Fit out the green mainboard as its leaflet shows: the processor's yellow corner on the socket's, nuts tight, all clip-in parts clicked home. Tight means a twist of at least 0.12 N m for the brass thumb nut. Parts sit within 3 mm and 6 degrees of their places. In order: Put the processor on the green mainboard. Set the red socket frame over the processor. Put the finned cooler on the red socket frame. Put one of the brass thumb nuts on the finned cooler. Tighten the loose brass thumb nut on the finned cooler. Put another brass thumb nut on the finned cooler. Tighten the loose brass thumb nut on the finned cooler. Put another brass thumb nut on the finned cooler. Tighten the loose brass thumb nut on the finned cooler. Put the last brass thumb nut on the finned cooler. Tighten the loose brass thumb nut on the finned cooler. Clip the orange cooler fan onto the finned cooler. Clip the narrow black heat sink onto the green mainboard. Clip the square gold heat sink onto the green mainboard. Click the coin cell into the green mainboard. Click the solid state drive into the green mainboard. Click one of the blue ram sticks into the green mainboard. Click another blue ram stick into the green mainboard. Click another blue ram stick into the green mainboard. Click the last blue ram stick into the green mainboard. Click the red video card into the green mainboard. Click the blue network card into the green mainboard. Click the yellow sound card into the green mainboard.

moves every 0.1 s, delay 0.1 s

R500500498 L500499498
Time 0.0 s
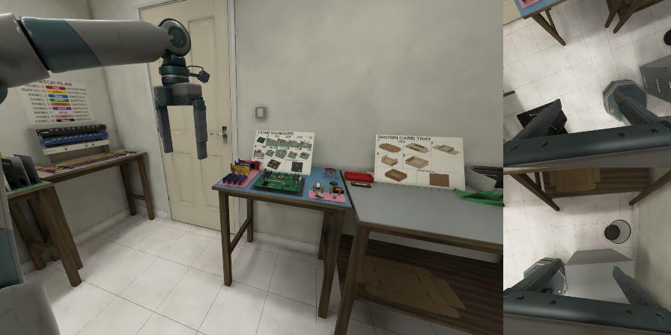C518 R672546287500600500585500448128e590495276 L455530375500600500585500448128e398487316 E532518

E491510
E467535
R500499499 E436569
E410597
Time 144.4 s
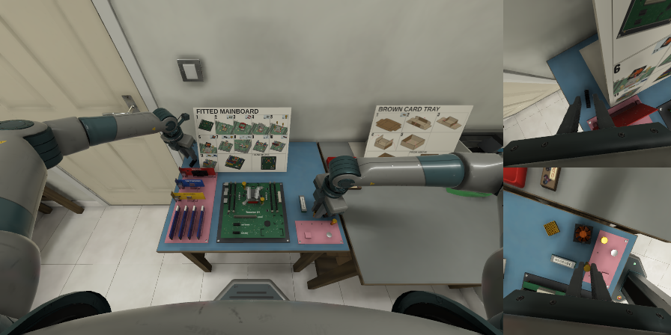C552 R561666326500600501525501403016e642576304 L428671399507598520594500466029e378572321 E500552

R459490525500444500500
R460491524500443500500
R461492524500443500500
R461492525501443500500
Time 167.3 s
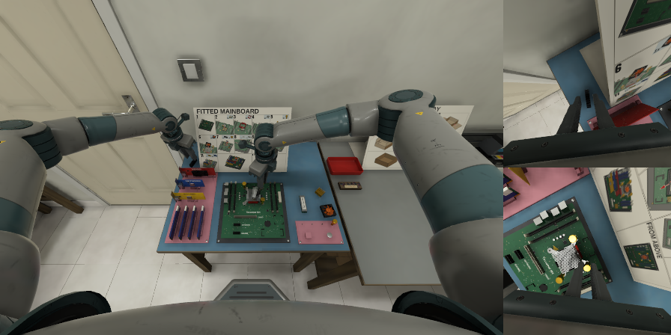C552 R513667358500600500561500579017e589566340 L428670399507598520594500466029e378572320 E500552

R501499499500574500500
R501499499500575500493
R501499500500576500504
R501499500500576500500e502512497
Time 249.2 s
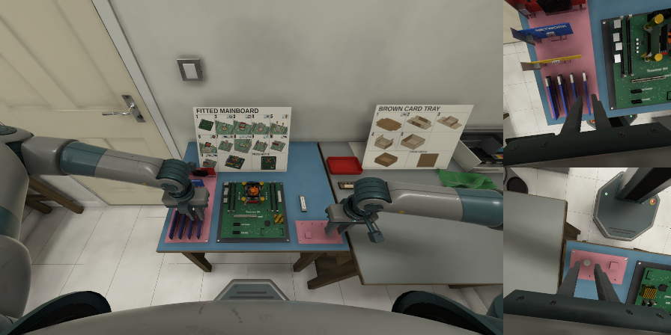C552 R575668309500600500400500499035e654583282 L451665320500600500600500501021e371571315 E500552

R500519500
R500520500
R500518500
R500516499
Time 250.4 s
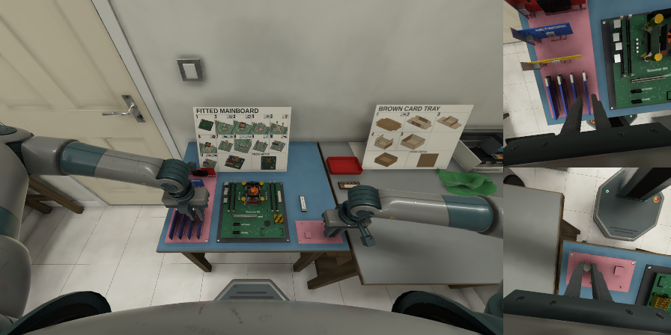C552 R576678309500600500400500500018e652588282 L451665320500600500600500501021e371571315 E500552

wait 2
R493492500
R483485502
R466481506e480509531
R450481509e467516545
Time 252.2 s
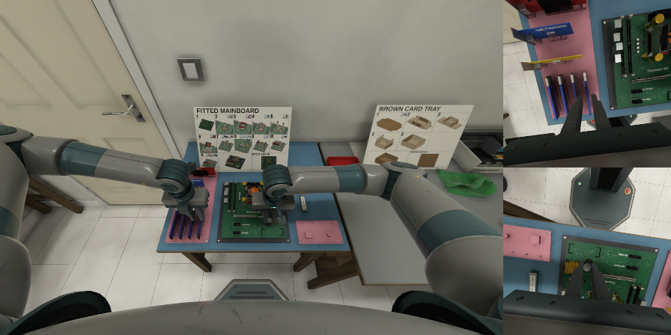C552 R518670319501600500400501500018e602606320 L452665320500600500600500501021e372571315 E500552

R500503499
hold
hold
hold
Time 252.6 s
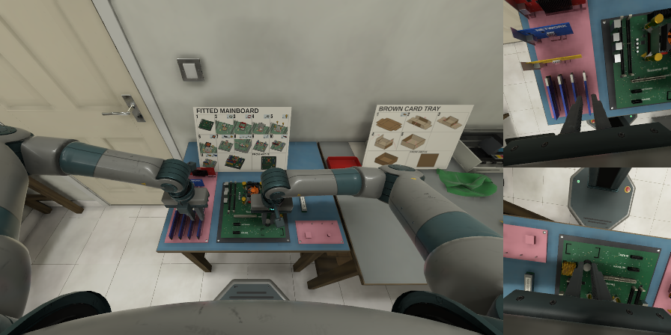C552 R517672319500600500400500500018e602608320 L452665320500600500600500501021e371571315 E500552

R501503499500499500500
R501506498
R501508498
R501507499
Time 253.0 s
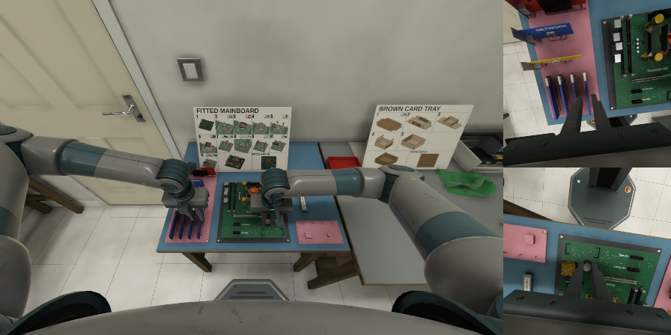C552 R517673319500600500400500499018e602608319 L452665320500600500600500501021e371571315 E500552

hold
hold
hold
R500501500500500500510
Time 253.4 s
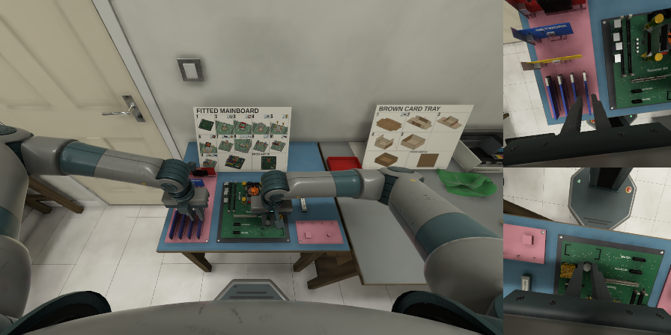C552 R517675319500600500400500499018e602609319 L452665320500600500600500501021e371571315 E500552

R500501500500500500507
hold
R500500499
R500499499
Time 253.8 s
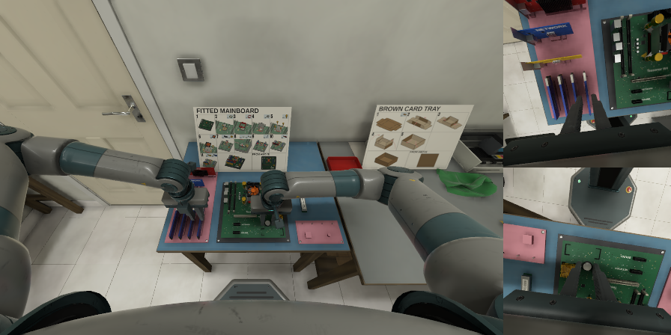C552 R517675319500600500400500499028e602609319 L452665320500600500600500501021e371571315 E500552

R500497498e500496503
R501494498
R501493498
R501493498
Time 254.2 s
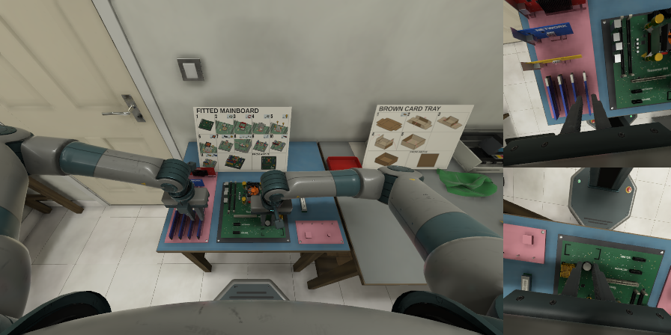C552 R517675319500600500400500499025e602608319 L452665320500600500600500501021e371571315 E500552

hold
hold
R500499499
R500499499500500500475
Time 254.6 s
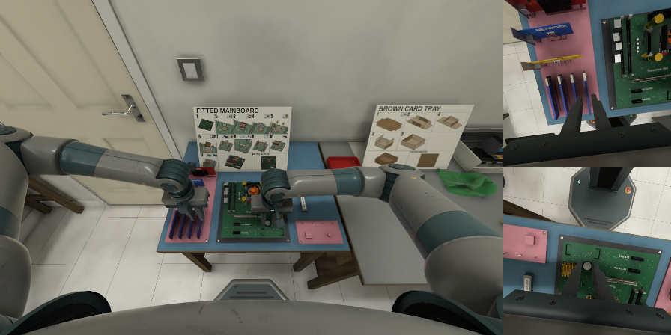C552 R517673319500600500400500499025e602607320 L452665320500600500600500501021e371571315 E500552

hold
hold
hold
hold
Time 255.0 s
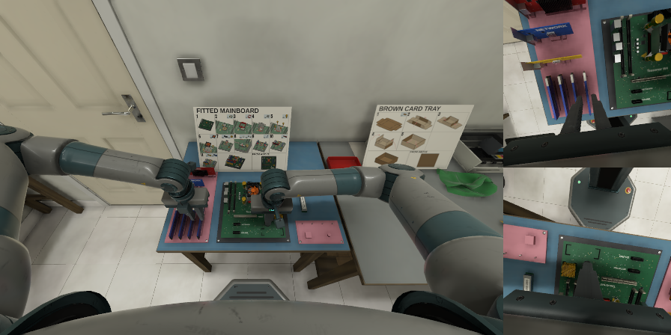C552 R517673319500600500400500499000e602607320 L452665320500600500600500501021e371571315 E500552

hold
R501503499
R501506499
R501509499
R500509499
R500509499
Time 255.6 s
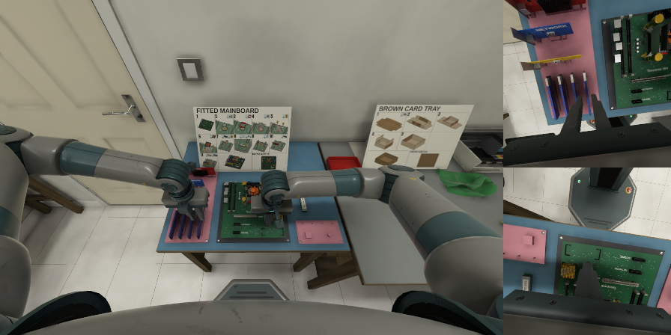C552 R517675319500600500400500499000e602608320 L452665320500600500600500501021e371571315 E500552

R500512499
R500512499
R500511499
R500508499
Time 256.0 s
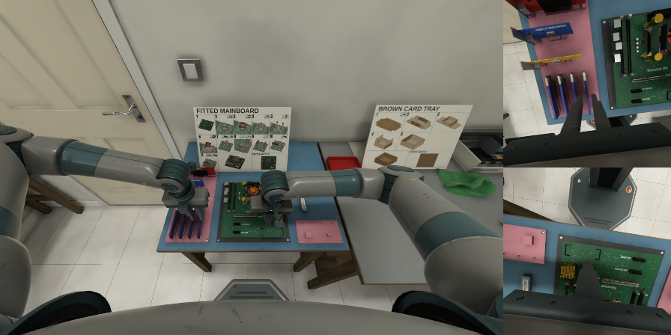C552 R517675320500600500400500499000e602608320 L452665321500600500600500501021e371571316 E500552

R500504499
R500500499
R500497499
R500496499
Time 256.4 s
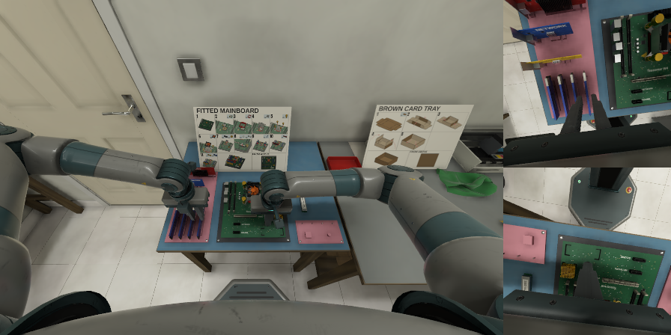C552 R517675319500600500400500499000e602608320 L452665320500600500600500501021e371571316 E500552

hold
hold
hold
hold
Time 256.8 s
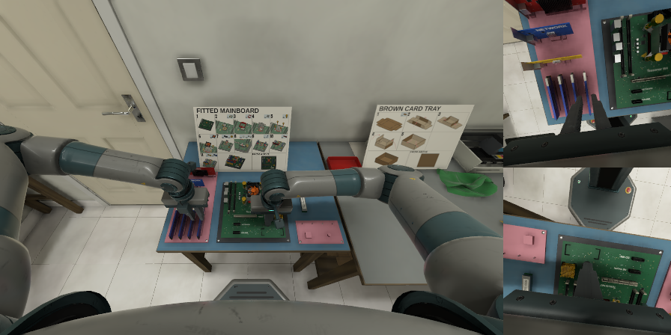C552 R517674319500600500400500499000e602608320 L452665320500600500600500501021e371571315 E500552

hold
hold
R501500499
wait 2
R504490500500493500500
R507480503500484500500
R513476507500470500500
R518478510500457500500
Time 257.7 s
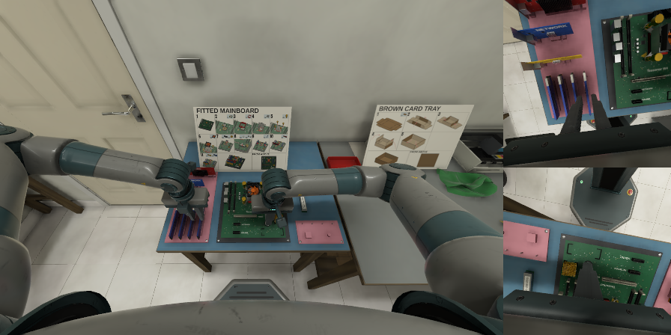C552 R519671320500600500401500489000e604604321 L452665320500600500600500501021e371571315 E500552

R522484511500449500500e521462510
R524488512500446500540
R524492513500445500500
R524495513500444500500
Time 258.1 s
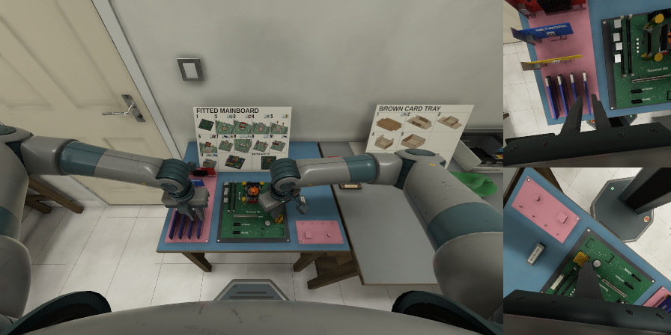C552 R525665323500600500421500438019e611592324 L452665320500600500600500501021e371571315 E500552

R523498513500444500500
R523499513500444500500
R523500513500444500500e517473499
R523500512500444500500
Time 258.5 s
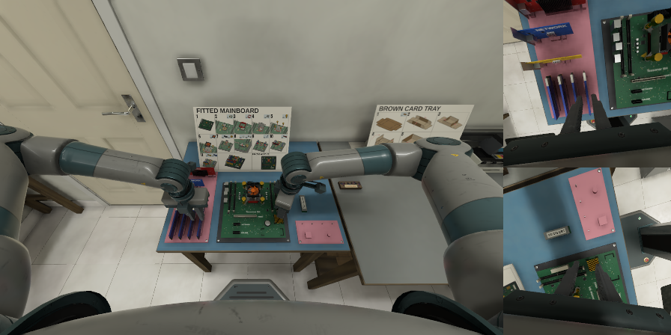C552 R532665328500600500466500406040e616586324 L452665320500600500600500501021e371571315 E500552

R523501512500444500500
R523501512500444500500
R523502513500444500500
R523503513500444500500e511479497
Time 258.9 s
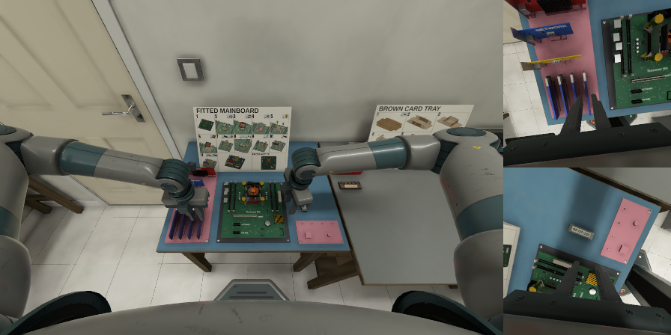C552 R539665332500600500528500404040e621578323 L452665320500600500600500501021e371571315 E500552

R524504514500444500500
R525505514500444500500
R526505514500444500500
R527506515500446500500
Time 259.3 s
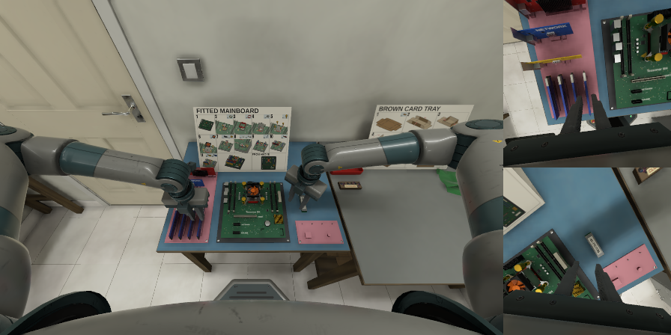C552 R547667337500600500580500440040e626571321 L452665320500600500600500501021e371571315 E500552

R525507514500454500500
R523509513501464499500
R515506508501478500500
hold
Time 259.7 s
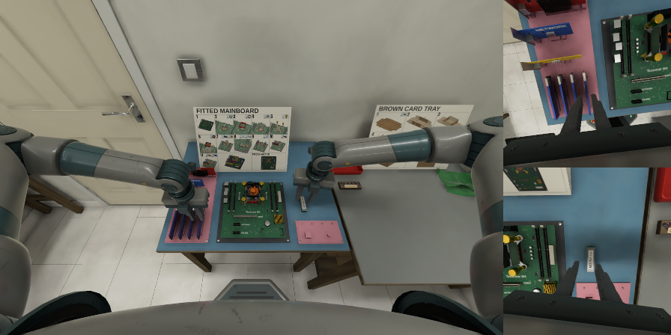C552 R555670342499600500599501490040e630568319 L451665320500600500600500501021e371571315 E500552

hold
hold
R500500499500500499500
hold
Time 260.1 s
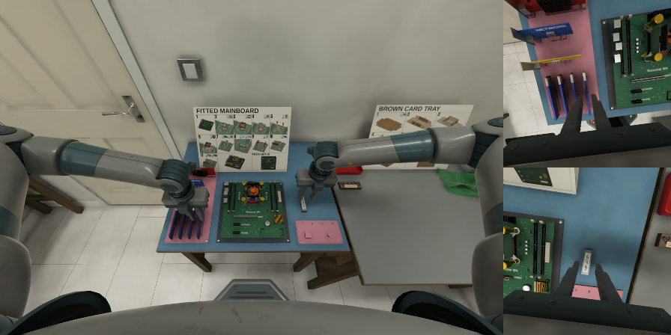C552 R557671343499600500600501499040e631567318 L451665320500600500600500501021e371571315 E500552

hold
R500499499
R500503499e498500502
R500509499e496503503
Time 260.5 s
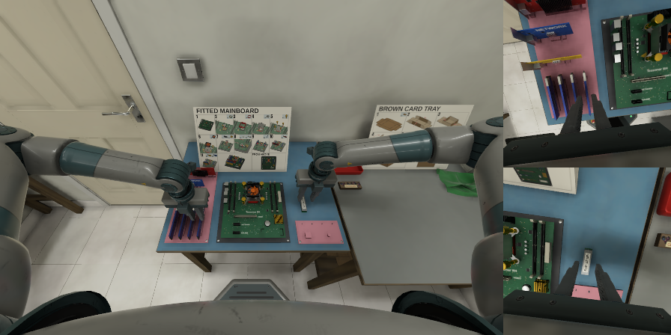C552 R557671343500600500600500499040e630568318 L451665320500600500600500501021e371571315 E500552

R499516500
R499519500
R499518500
R499516499
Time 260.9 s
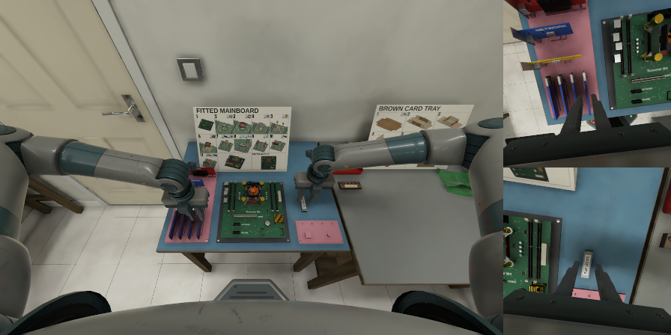C552 R557676343500600500600500499040e629569319 L451665320500600500600500501021e371571315 E500552

R500512499
hold
hold
R500500499
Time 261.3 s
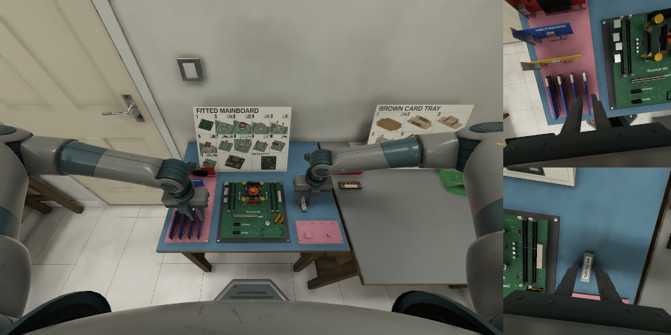C552 R557680343500600500600500499040e628572319 L451665320500600500600500501021e371571315 E500552

R500500499500500500460
hold
hold
hold
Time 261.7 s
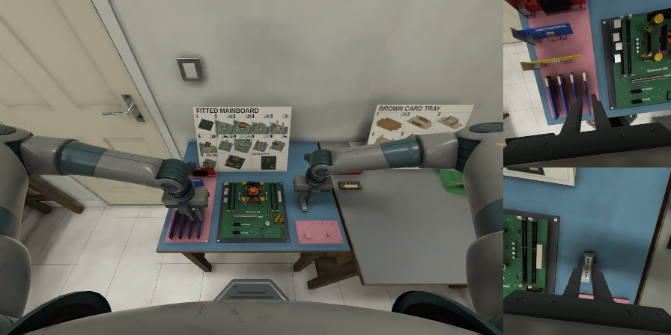C552 R557680343500600500600500499021e628572319 L451665320500600500600500501021e371571315 E500552

R500499499
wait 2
R498489497500504500500
R494478494500509500500
R485470486500521500500
R474468476500534500500
R466473468500545500500e487505509
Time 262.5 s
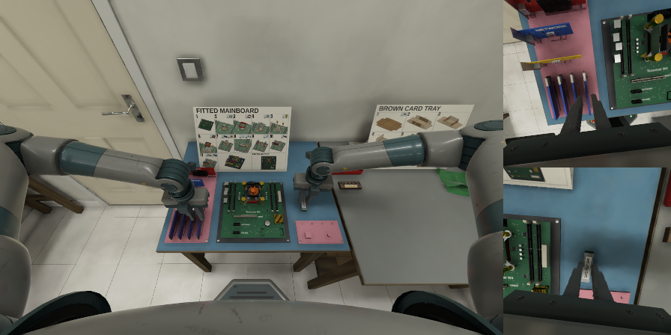C552 R555675341500600500599500490021e628570319 L451665320500600500600500501021e371571315 E500552

R462479464500551500500e482512511
R460487463500553500500e477520512
R459492462500554501500e474527511
R459496462500554501500e470533510
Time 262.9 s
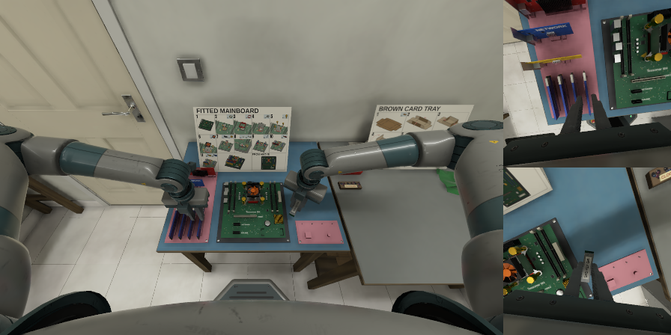C552 R542667329500600500576500435021e621576323 L452665320500600500600500501021e371571315 E500552

R458499461500554501500e466536510
R459504462500551500500
R462508464500546500500
R469512471500534500500
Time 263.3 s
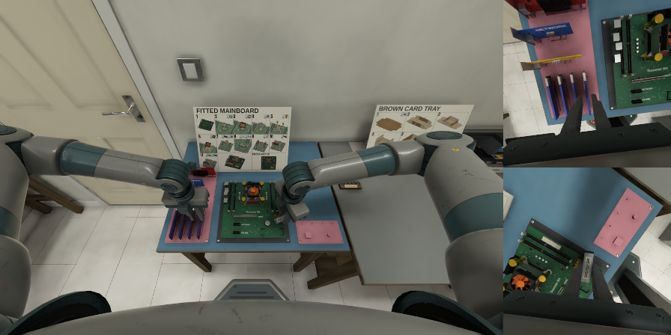C552 R528667317500600500526500403021e610588326 L452665320500600500600500501021e371571315 E500552

R478514479500522501500
R488510488
R495506494
hold
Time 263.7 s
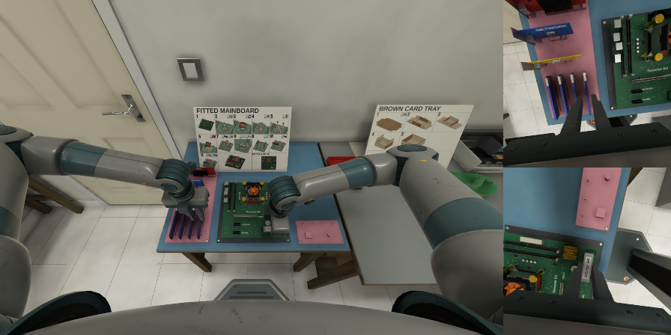C552 R522671311500600500502500400021e605595326 L452665320500600500600500501021e371571315 E500552

hold
hold
R501502499
R501505499500501499500
R501507499
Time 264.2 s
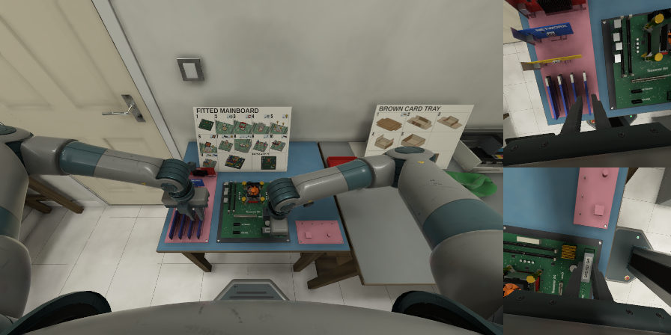C552 R521672310500600500501500400021e604596325 L452665320500600500600500501021e371571315 E500552

R501508499
R501508499
R500508499
R500507499
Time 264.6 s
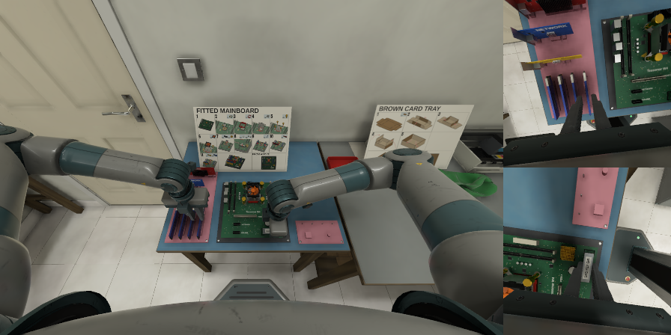C552 R521674310501600500500500400021e604598325 L452665320500600500600500501021e371571315 E500552

R500509499
R500510499
R500509499
R500506499
